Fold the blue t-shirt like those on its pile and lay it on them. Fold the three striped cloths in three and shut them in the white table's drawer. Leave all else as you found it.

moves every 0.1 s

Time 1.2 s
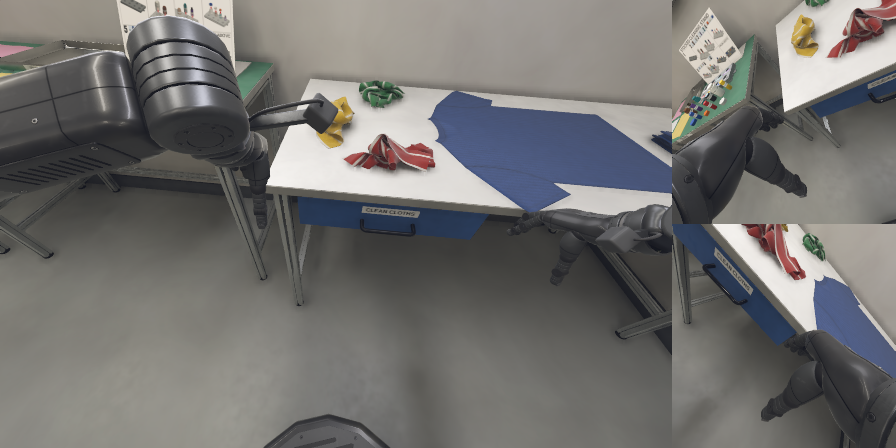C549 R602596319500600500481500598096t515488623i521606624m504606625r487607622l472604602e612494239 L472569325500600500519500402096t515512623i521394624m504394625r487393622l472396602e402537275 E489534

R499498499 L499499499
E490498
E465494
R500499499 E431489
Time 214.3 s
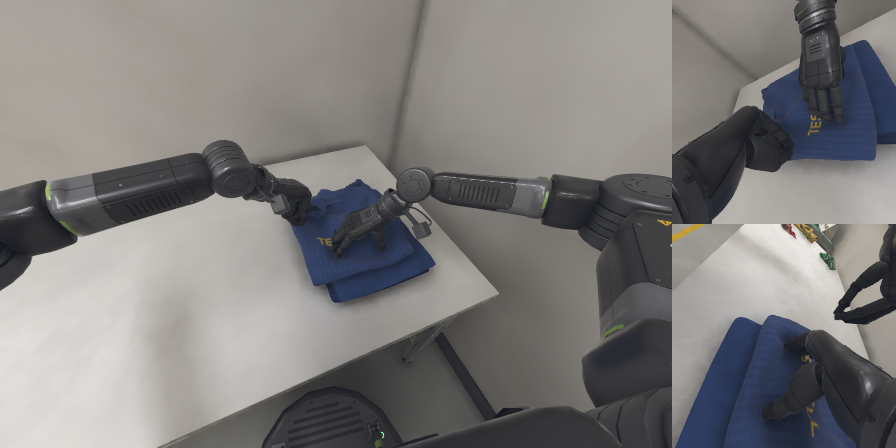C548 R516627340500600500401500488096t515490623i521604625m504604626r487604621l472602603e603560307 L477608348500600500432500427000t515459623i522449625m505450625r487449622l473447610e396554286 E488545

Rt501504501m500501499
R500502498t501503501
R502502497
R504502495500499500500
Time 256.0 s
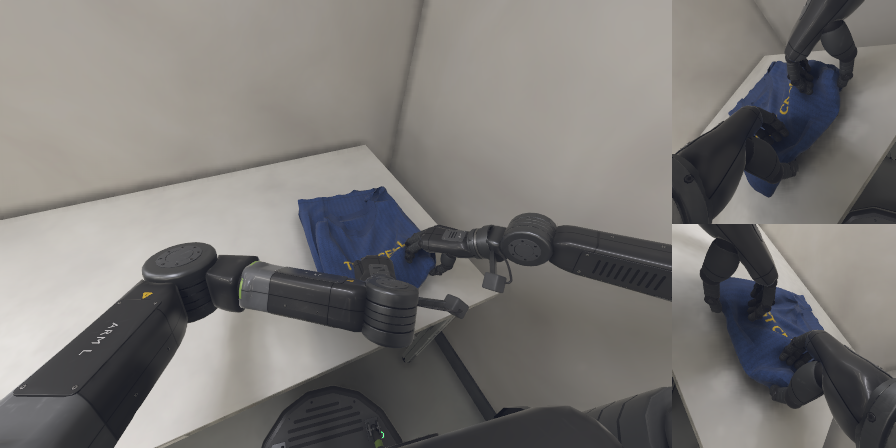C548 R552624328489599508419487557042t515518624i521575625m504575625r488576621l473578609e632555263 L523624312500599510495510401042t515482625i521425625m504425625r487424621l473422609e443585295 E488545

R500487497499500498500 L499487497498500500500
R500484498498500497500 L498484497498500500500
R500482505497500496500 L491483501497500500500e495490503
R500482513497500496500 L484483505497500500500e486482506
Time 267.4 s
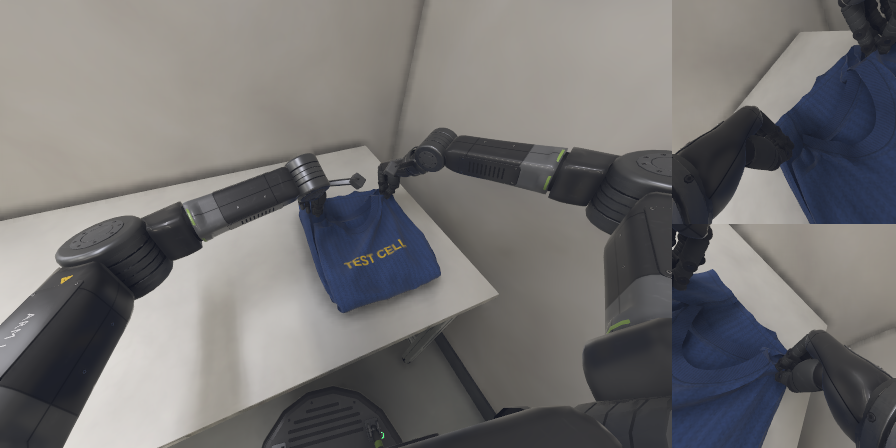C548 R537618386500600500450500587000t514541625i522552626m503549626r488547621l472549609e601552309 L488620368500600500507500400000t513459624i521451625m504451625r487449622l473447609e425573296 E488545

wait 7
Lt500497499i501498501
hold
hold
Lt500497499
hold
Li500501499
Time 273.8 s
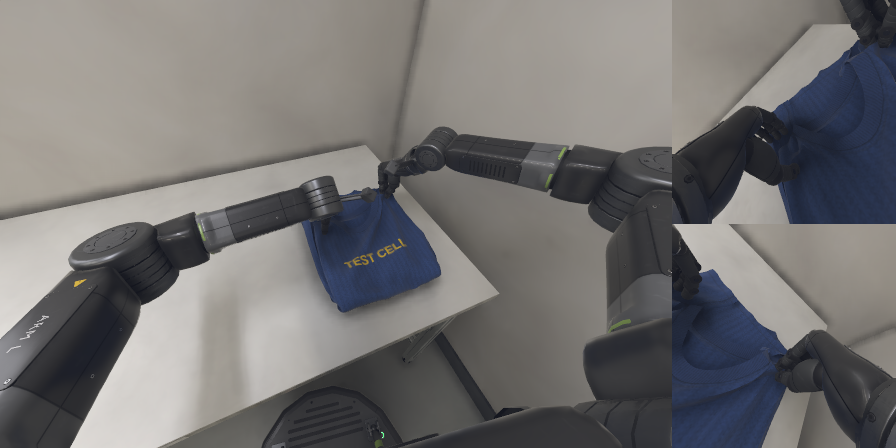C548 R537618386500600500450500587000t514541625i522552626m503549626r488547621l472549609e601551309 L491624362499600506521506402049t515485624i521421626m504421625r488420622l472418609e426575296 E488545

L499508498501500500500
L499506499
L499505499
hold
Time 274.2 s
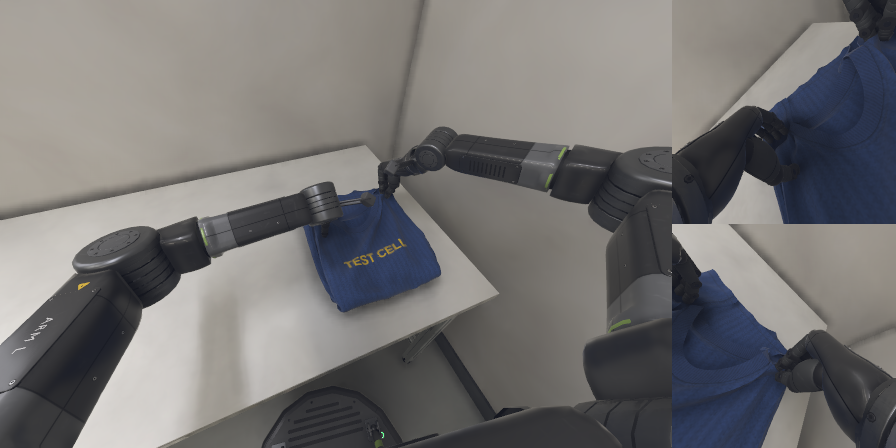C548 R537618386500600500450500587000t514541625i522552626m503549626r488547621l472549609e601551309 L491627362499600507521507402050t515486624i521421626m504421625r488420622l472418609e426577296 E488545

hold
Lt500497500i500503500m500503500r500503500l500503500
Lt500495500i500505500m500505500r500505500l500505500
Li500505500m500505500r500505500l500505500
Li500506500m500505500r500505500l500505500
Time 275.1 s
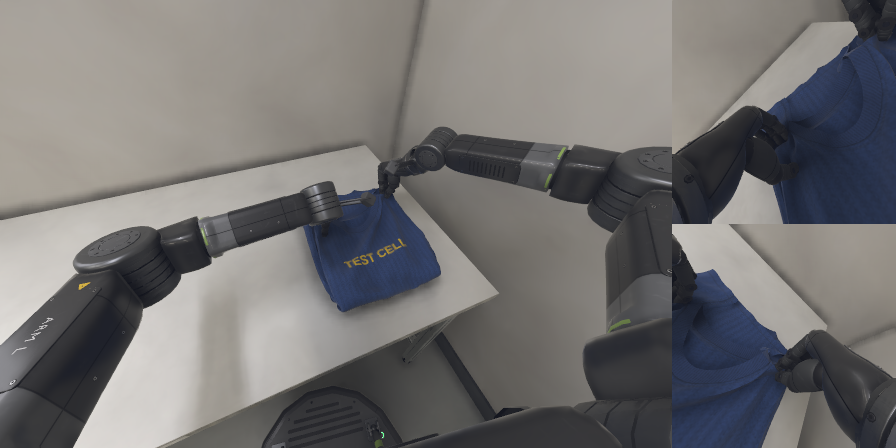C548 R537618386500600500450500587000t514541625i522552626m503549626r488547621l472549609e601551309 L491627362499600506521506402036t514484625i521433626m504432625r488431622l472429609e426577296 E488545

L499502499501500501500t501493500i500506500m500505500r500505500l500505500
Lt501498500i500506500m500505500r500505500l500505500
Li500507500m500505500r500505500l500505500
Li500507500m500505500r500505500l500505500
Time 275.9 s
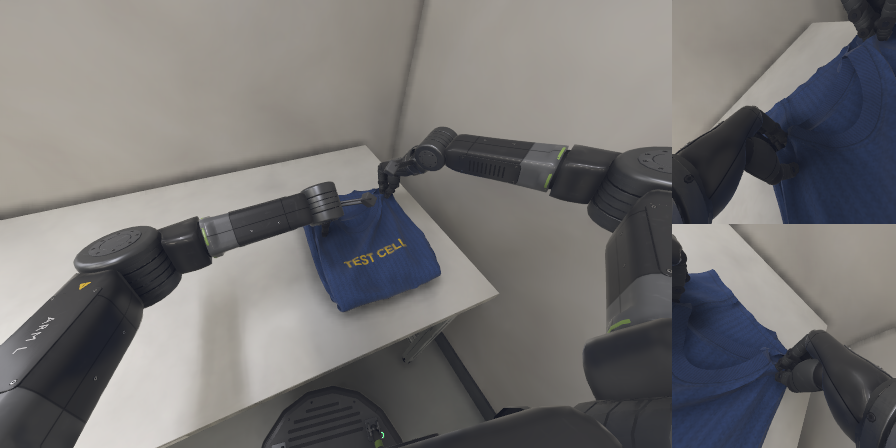C548 R537618386500600500450500587000t514541625i522552626m503549626r488547621l472549609e601551309 L491627362498600506521507402022t514484625i521449626m504445626r488444622l472442609e427577296 E488545

Lm500506500r500505500l500505500
Li500503499m500506500r500506500l500505500
Lt501486499i499504499m500503499r500506500l500505500
Lt502471494i499510495m500506496
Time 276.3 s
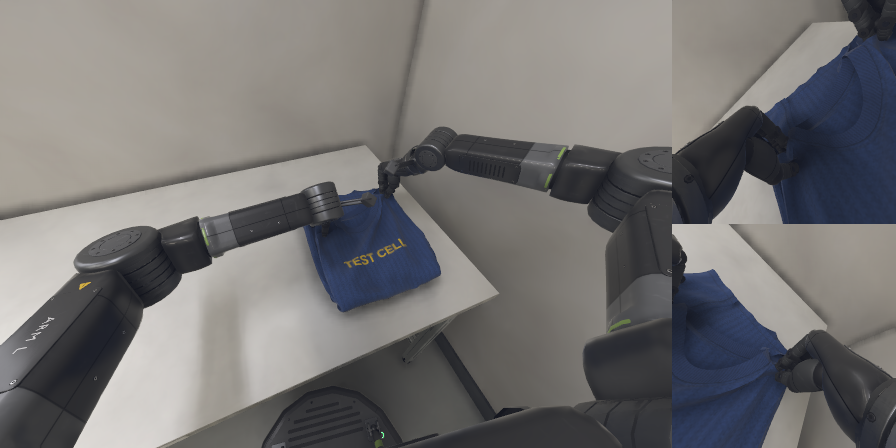C548 R537618386500600500450500587000t514541625i522552626m503549626r488547621l472549609e601551309 L491627362498600506521507402017t514484625i521454624m504450626r487450622l472448609e427577296 E488545

Lt504459487i498516492m501509494
Lt504463484i497514492m501510494l500501500
Lm501510495
L498500499t504468486
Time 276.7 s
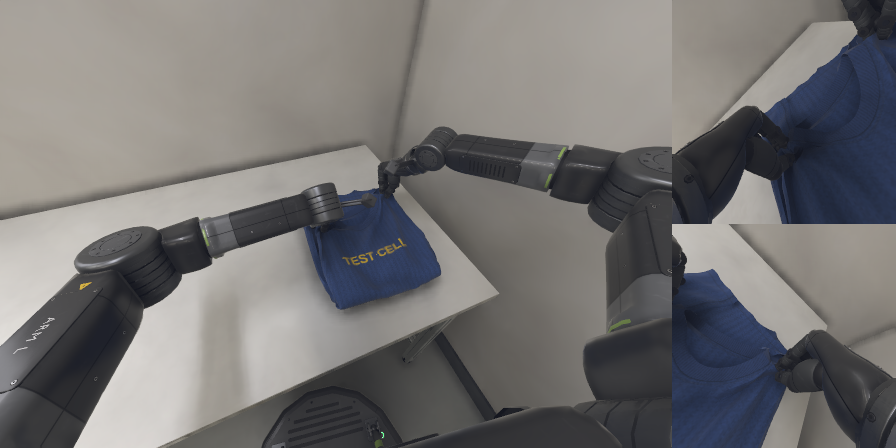C548 R537618386500600500450500587000t514541625i522552626m503549626r488547621l472549609e601551309 L491627362498600507521507402000t515468623i521456623m504454624r488453622l472451609e427577296 E488545

L498500500t505468486
L498500501t505467486
L499500502i497517491
L498500502
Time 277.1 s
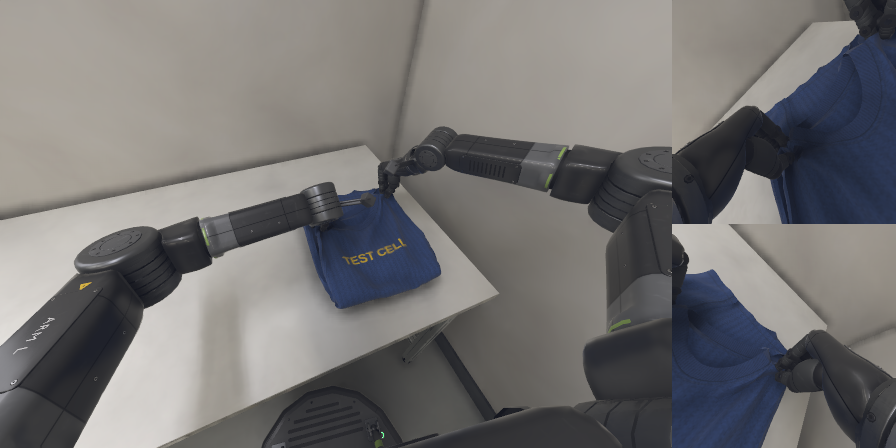C548 R537618386500600500450500587000t514541625i522552626m503549626r488547621l472549609e601551309 L491627363498600507521507402000t515467623i521455624m503454624r488453622l472451609e427577296 E488545

L498500502t505467485
L498500502
hold
L498500501
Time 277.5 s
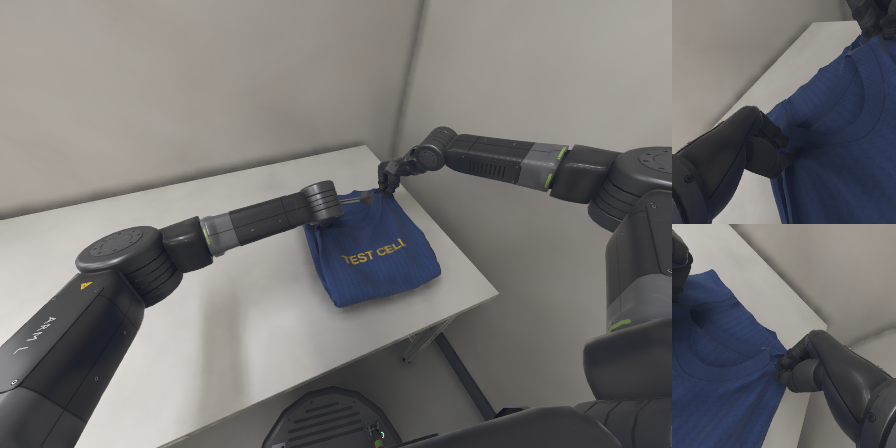C548 R537618386500600500450500587000t514541625i522552626m503549626r488547621l472549609e601551309 L490627364498600507521507402000t515467623i521455624m503454624r488453622l472451609e427577296 E488545

L498500502
L499500502
L499500502
L498500502
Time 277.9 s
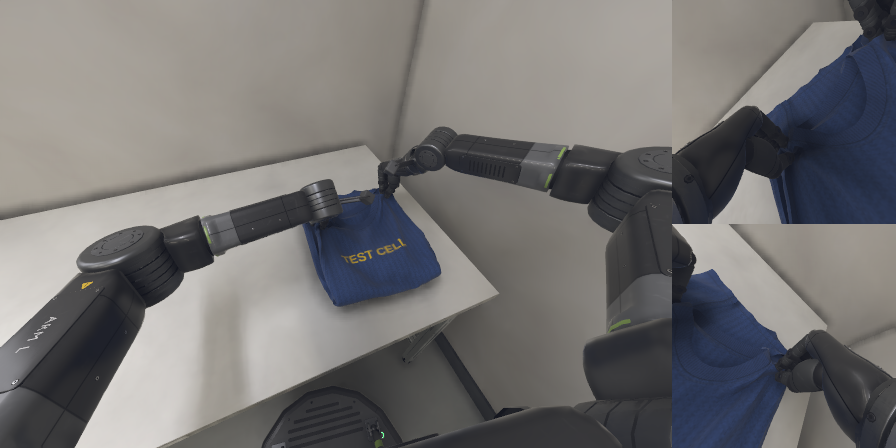C548 R537618386500600500450500587000t514541625i522552626m503549626r488547621l472549609e601551309 L490627365498600507521507402000t515467623i521455624m503454624r488453622l472451609e427577296 E488545

L498500502
L499500502
L499500502
hold
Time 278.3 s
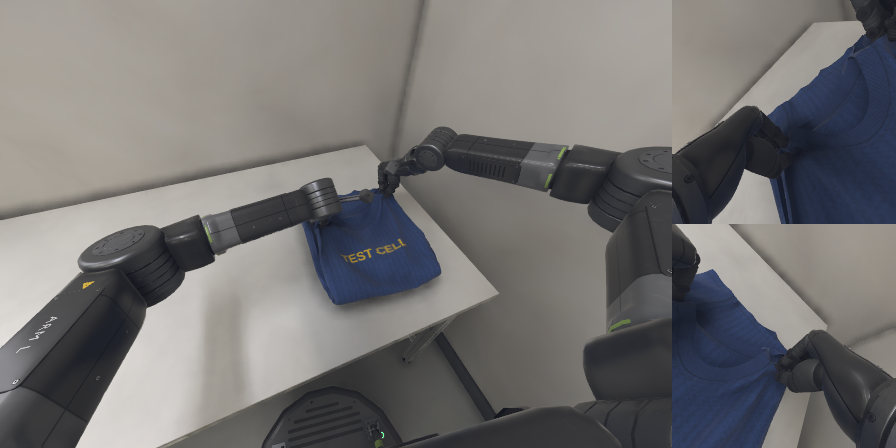C548 R537618386500600500450500587000t514541625i522552626m503549626r488547621l472549609e601551309 L490627366498600507521507402000t515467623i521455624m503454624r488453622l472451609e428577296 E488545

hold
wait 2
L498498500500500500500
L497496501499501500500
L497493502499501499500
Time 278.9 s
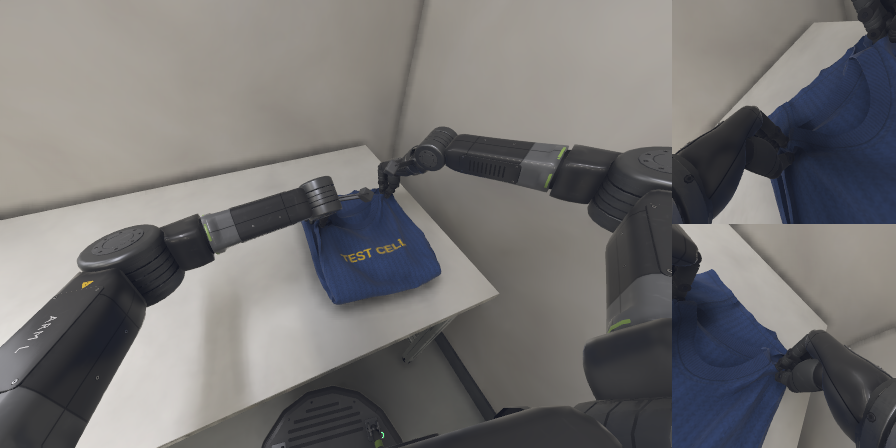C548 R537618386500600500450500587000t514541625i522552626m503549626r488547621l472549609e601551309 L490627366498600506520506402000t515467623i521455624m503454624r488453622l472451609e428577296 E488545

L497491503499501499500
L497490503498501499500e500491503
L497489503498501500500
L497489503498501500500
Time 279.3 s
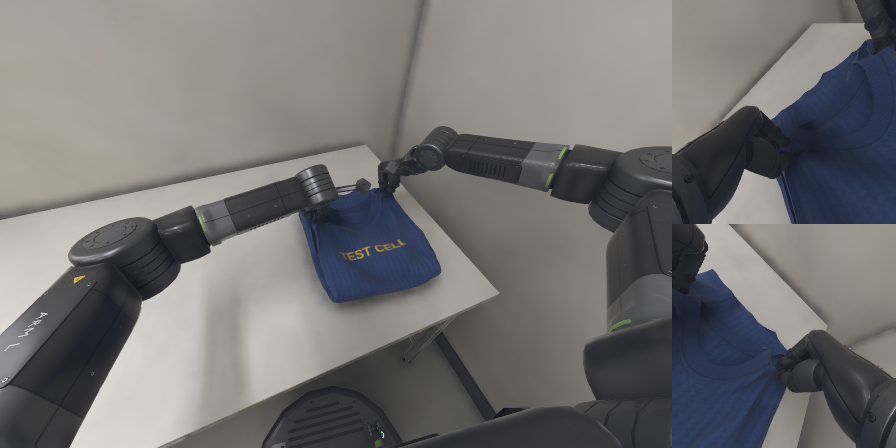C548 R537618386500600500450500587000t514541625i522552626m503549626r488547621l472549609e601551309 L489623367499600503519503402000t515467623i521455624m503454624r488453622l472451609e427573297 E488545

L498490502498501499500
L497492502498501499500
L497494501
hold
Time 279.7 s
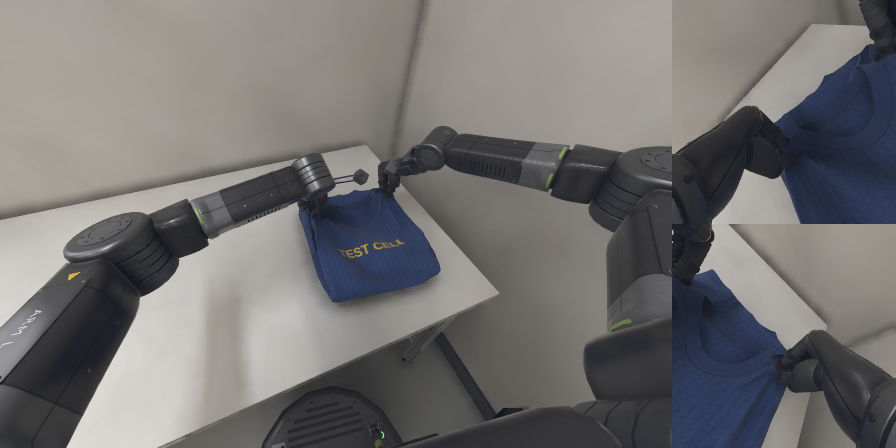C548 R537618386500600500450500587000t514541625i522552626m503549626r488547621l472549609e601551309 L488620369500600500518500402000t515467623i521455624m503454624r488453622l472451609e427572297 E488545

hold
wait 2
R499499501499500499500 L499499501499500500500
R498499503 L498499503498500500500
R496499506498500498500 L496499504497501500500
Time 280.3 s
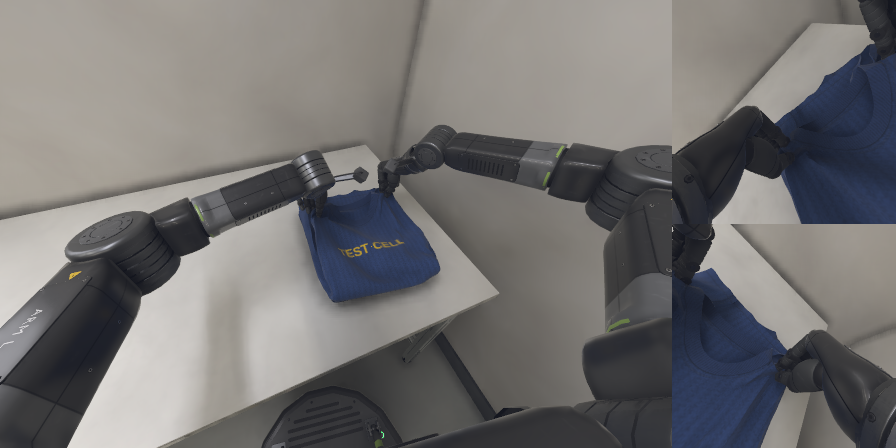C548 R537618386501600499450501587000t514541625i522552626m503549626r488547621l472549609e600551309 L488620370500600499518499402000t515467623i521455624m503454624r488453622l472451609e428571297 E488545

R495499507497500498500 L495499505497500499500
R495499508497500498500 L495499506497500499500
R495500508497500498500 L495499506496500499500
R496500508497500498500 L495499506496500499500
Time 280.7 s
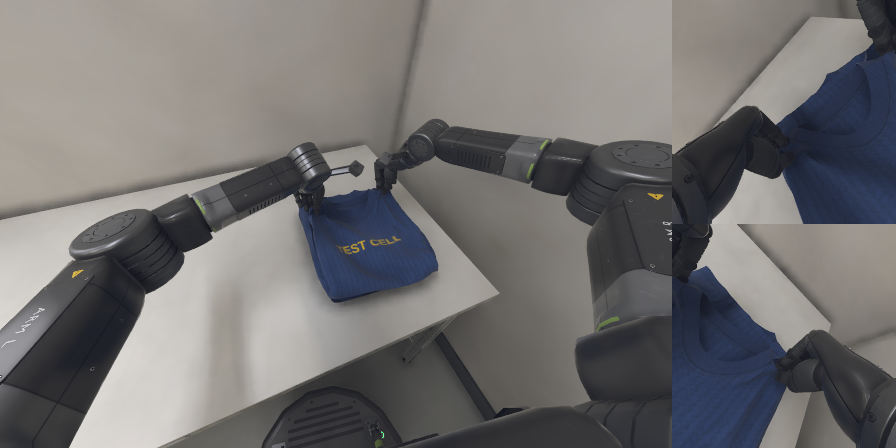C548 R535618390503600495450506587000t514541625i522552626m503549626r488547621l472549609e595551313 L486620372501600494517494402000t515467623i521455624m503454624r488453622l472451609e430571298 E488545

R496499508497500498500 L495499506497500499500
R496499508497500498500 L495500506497500500500
R495500507497500498500 L495500506496500500500
R496502506496500497500 L496501506495500499500e511494502
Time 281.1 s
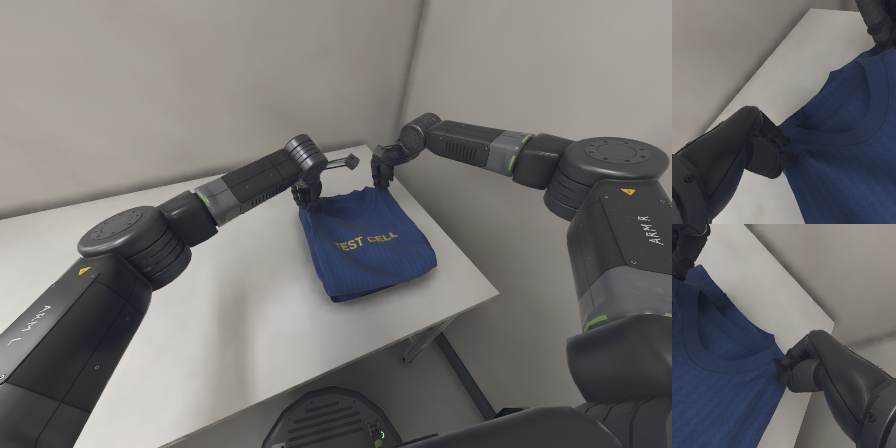C548 R534619394506599489451513586000t514541625i522552626m503549626r488547621l472549609e589552316 L484621375502599487517487402000t515467623i521455624m503454624r488453622l472451609e433570298 E488545

R496503506495500497500 L496503505495500499500e512492503
R497504506495500497500 L496505505494500499500e515493503
R497505505495500496500 L497505504493500499500e518495502
R497505503495500497500 L498503503495500499500e515497501
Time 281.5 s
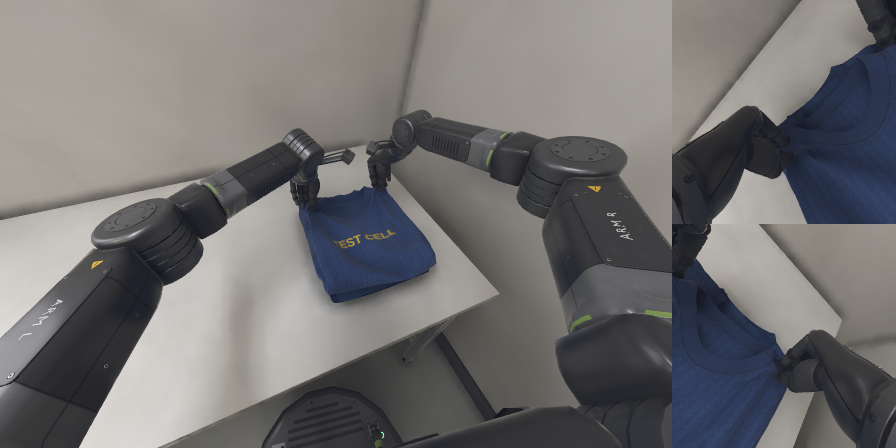C548 R533621396511598481451522585000t514541625i522552626m503549626r488547621l472549609e580554320 L483623377504597478517478404000t515467623i521455624m503454624r488453622l472451609e438567300 E488545

R497503502496500498500 L498502501497500499500
L498501499498500499500
R499498499500500499500
hold
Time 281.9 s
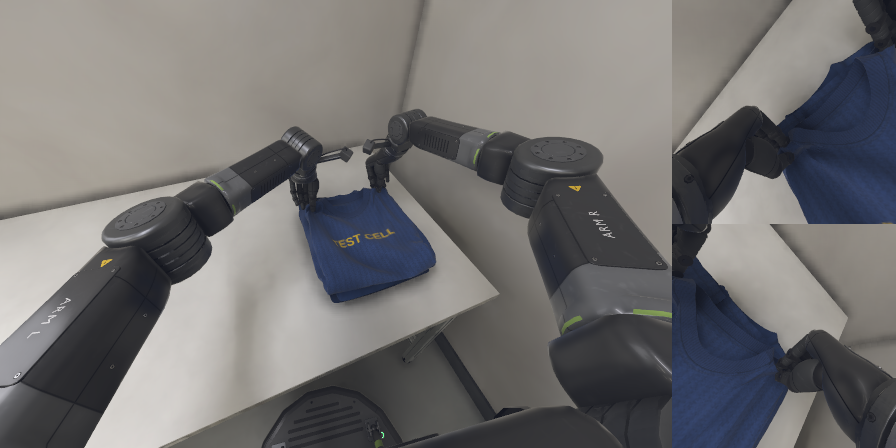C548 R532623397513597478452526584000t514541625i522552626m503549626r488547621l472549609e576555321 L483624378505597474517474405000t515467623i521455624m503454624r488453622l472451609e441567300 E488545

hold
hold
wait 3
Rt505534482i497479490m502491495r500502501l500501500 Lt504470487i498515492m502507496r500498500l500498500
Rt503515492i498494497m501504498r499512501l498508501 Lt502485495i499499499m501494500r498486503l498492501
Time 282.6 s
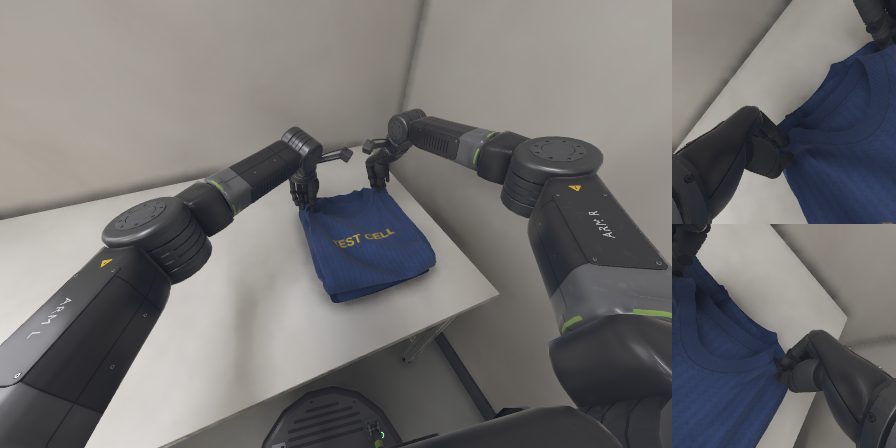C548 R532622397513597478452526584000t514541625i522552626m503549626r488547621l472549609e576555321 L483624378505597475517474405000t515466623i521454624m503454624r488453622l472451609e441567300 E488545

Rt501489499i499514500m500522502r499521501l499519501 Lt501506500i500481502m500478503r499476502l498481501
Rt500477500i499519500m499522500r500521500l501524500 Lt500516502i500477502m500474502r500479499l501476500
Rt501475501i500519499m500517499r501513499 Lt500519502i500477500m502481500r502489498l502482499
Rt500486500i500512499m500508498r501509499l501509499 Lt500511501i500487499m501490499r501493498l502492499
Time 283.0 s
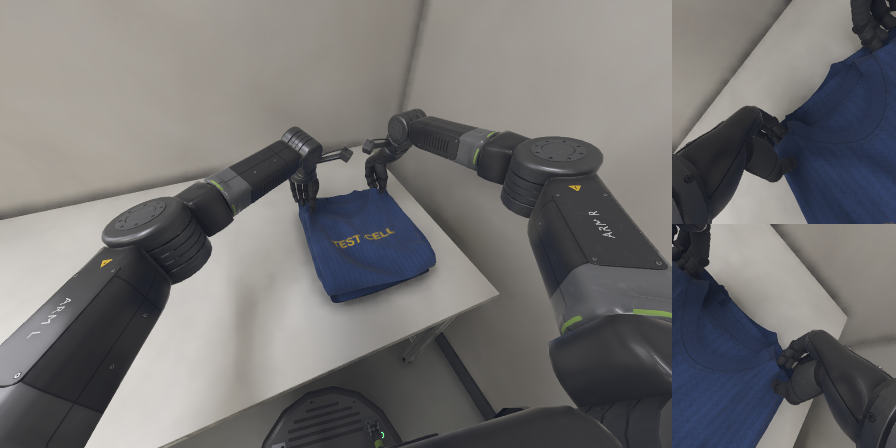C548 R532622397513597478452526584033t515523624i521570626m504571626r487570622l472573610e576555321 L483624378505597474517474405033t515478624i521431626m503429626r487429622l472426610e441567300 E488545

Rt500497500i500505500m500503500l501503499 Lt500503500i500495499m501497499l501497499
Ri500501500r500503500
Lt500499500l500499500
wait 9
R499496499 L499496499
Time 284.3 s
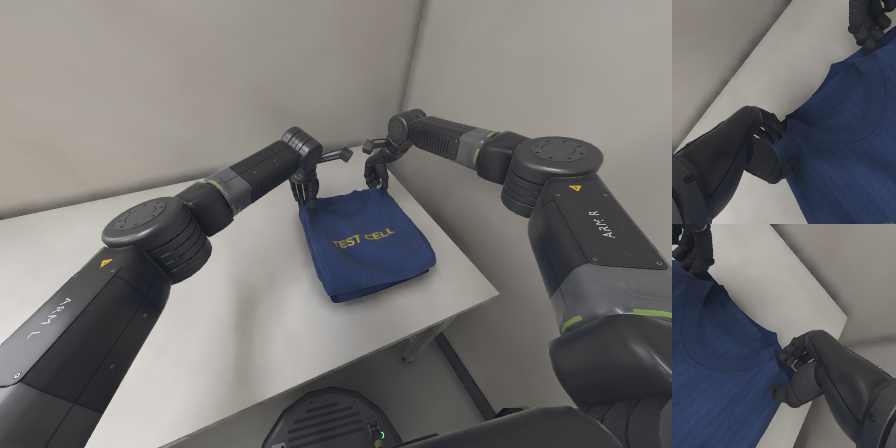C548 R532622397513597478452526584040t515519624i521574625m504574626r488575622l473576609e576555321 L483624378505597475517474405040t515481624i521426625m504426625r487425621l473423609e441567300 E488545

R499493500 L499493500
R498488501 L499489501
R498485501 L498485501
R499480500503500502500 L496480500504500501500e492488501
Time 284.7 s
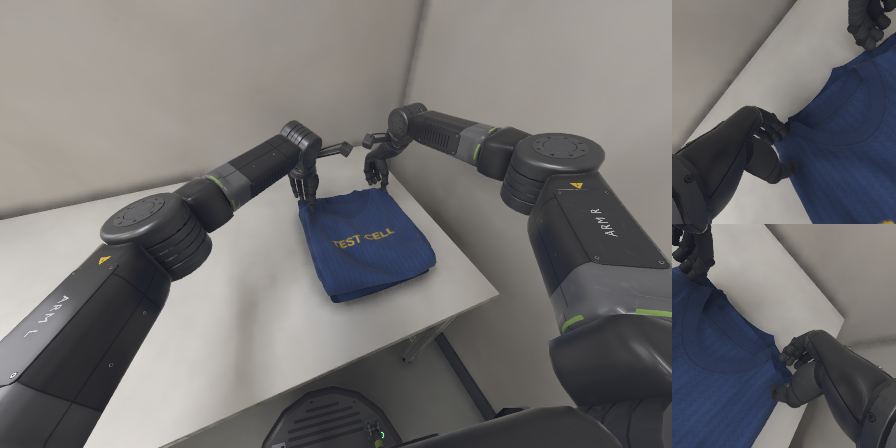C548 R532619398513597478452526584040t515519624i521574625m504574626r488575622l473576609e576553321 L483620378505597474517474405040t515481624i521426625m504426625r487425621l473423609e441565300 E488545

R499476498506500504500 L495475498507500502500e481486499
R500472497509500505500 L495473495509500502500
R501471496509500505500e522486491 L494472492510500501500
R503474491507500504500 L486476486509500501500
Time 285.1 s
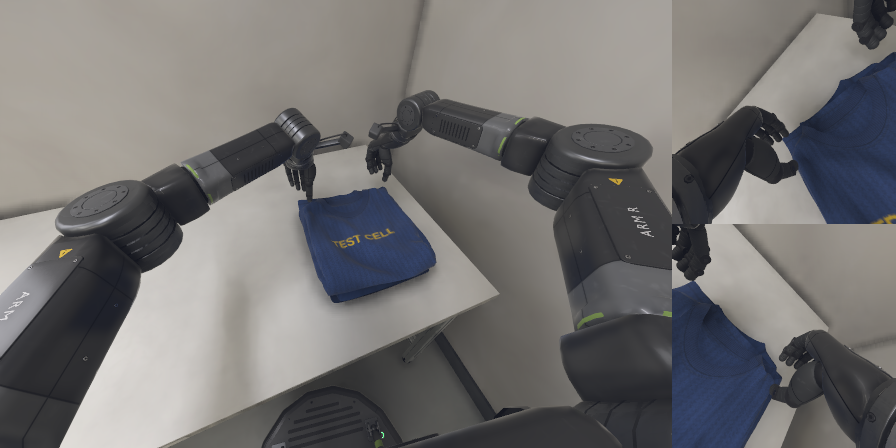C548 R532608398507599489450513586040t515519624i521574625m504574626r488575622l473576609e584548318 L481610378502599487517487402040t515481624i521426625m504426625r487425621l473423609e431560300 E488545

R505479485505501503500 L477482478506501501500
R508484481503501502500 L471489471
R509486479 L468491468501501500500
R509487478501501500500 L468492467501501500500e458498482
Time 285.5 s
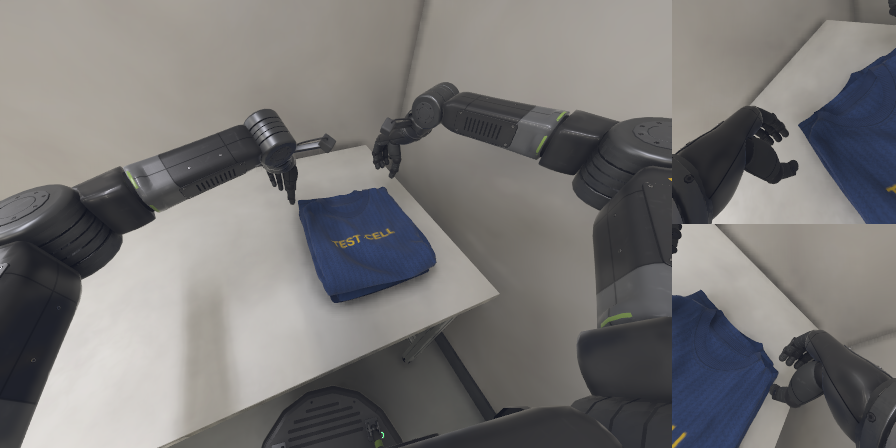C548 R535601391503600494451507587040t515519624i521574625m504574626r488575622l473576609e595544312 L470604367501600494516494402040t515481624i521426625m504426625r487425621l473423609e412559294 E488545

R510486477501501501500 L467491466501501500500e458495479
R510486477501501501500 L467491466
R510487478 L467492466500501500500
R509486478501500500500 L467492467501501500500
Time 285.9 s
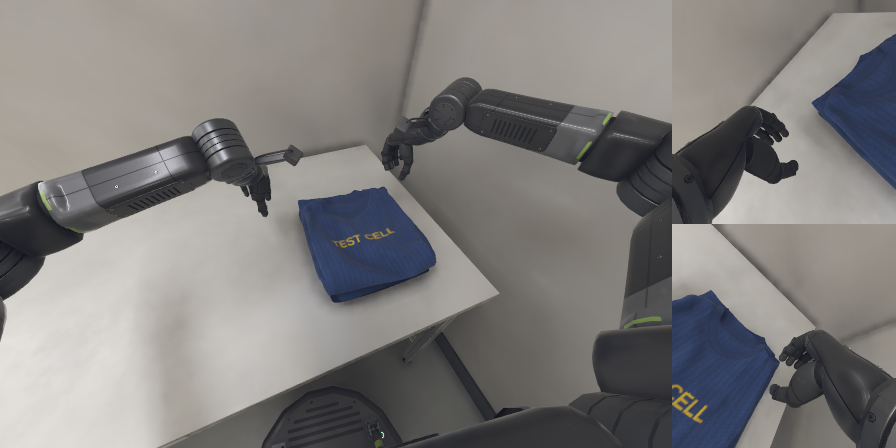C548 R540595382502600496452505588040t515519624i521574625m504574626r488575622l473576609e604542306 L456600353501600496515496401040t515481624i521426625m504426625r487425621l473423609e394557284 E488545

R509486478501501501500 L467492467
R510486477501501501500e517496483 L467492466500501500500
R510487478e516496483 L467492466500501500500
R510486478501501500500e515496483 L467492467501501500500
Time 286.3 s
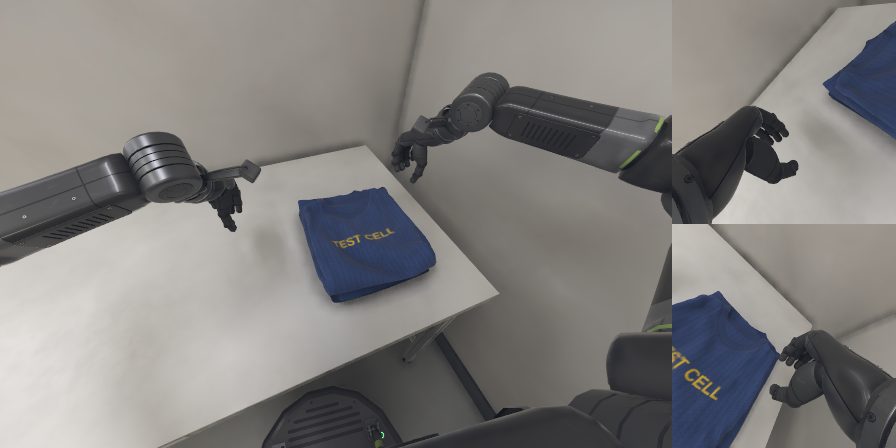C548 R544590373501600498453502588040t515519624i521574625m504574626r488575622l473576609e612541298 L442597340501600498514498401040t515481624i521426625m504426625r487425621l473423609e380557270 E488545

R510487478501501500500 L467492467501501501500
R509486478501501501500 L468491467501501501500
R509487479 L469492468501501500500
R508489482501500500500 L475494474
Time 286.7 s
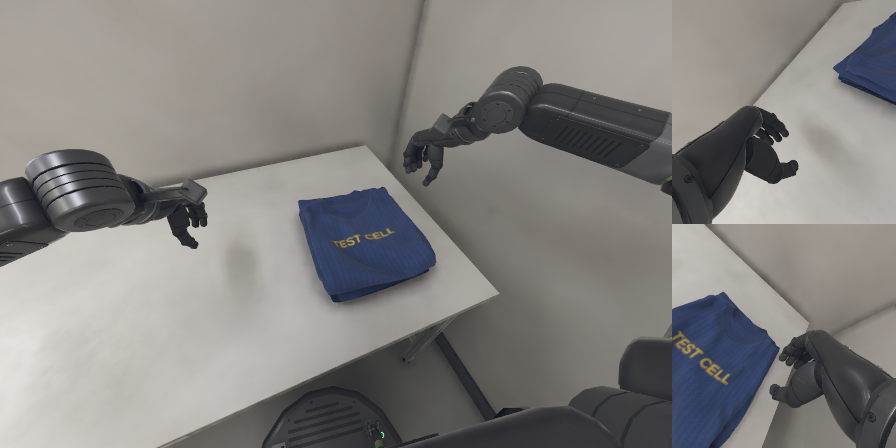C548 R549585364500600500455501589040t515519624i521574625m504574626r488575622l473576609e619541291 L429594326500600500513500401040t515481624i521426625m504426625r487425621l473423609e369556253 E488545

R505492487501500500500 L482495481e489495473
R503496493 L490497490e495496486
Le498498495
hold
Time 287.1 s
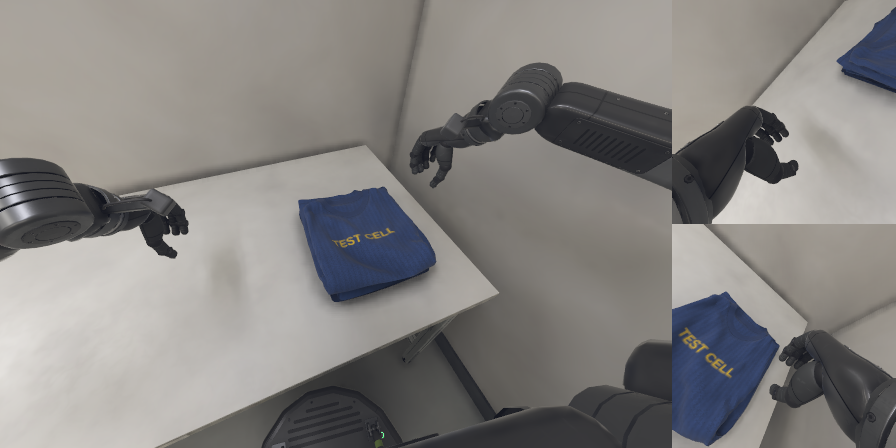C548 R550583361500600501455500589040t515519624i521574625m504574626r488575622l473576609e621542288 L424593321500600500512500401040t515481624i521426625m504426625r487425621l473423609e366554245 E488545

hold
hold
hold
B500502500
